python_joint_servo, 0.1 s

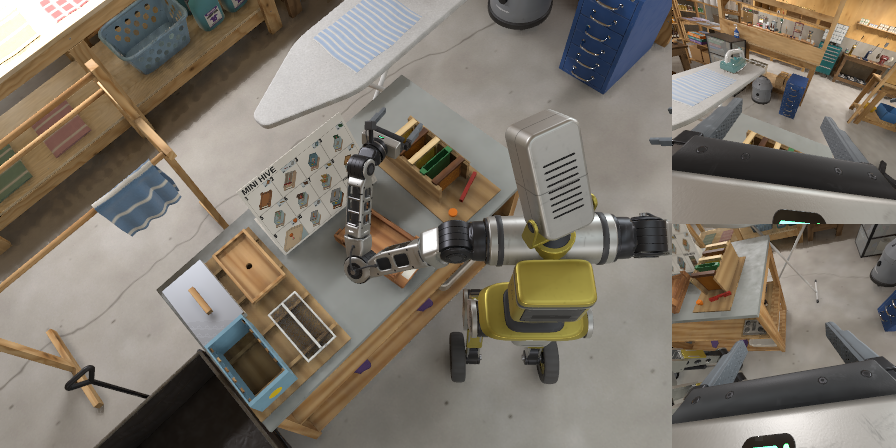R joints 18 53 22 97 -84 97 -45, 440 -381 1074, 45 65 -62, 82 -57 0, 110. L joints -7 57 44 122 97 -60 163, 430 357 1192, 84 -50 -21, -51 -86 0, 110. Torso joints 435. Base. Camera -495 292 2486, 42 16 -89, 4 -99 -16
right.servo_j([0.316, 0.927, 0.376, 1.696, -1.471, 1.701, -0.777])
right.gripper.move(0.110)
left.servo_j([-0.114, 0.986, 0.763, 2.132, 1.697, -1.047, 2.843])
left.gripper.move(0.110)
torso.move(0.435)
base.move(0.000, 0.000, 0.000)

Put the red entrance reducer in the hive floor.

right.servo_j([0.314, 0.926, 0.379, 1.698, -1.471, 1.701, -0.777])
base.move(0.000, 0.000, 0.122)
